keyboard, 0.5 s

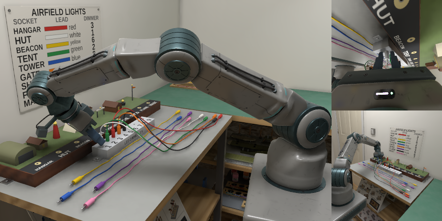R -198 374 860, 47 79 39, -64 0 77, 20. Base. Camera 426, 0 31 95, 100 0 0

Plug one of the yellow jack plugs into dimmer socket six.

> a7 r48 s1
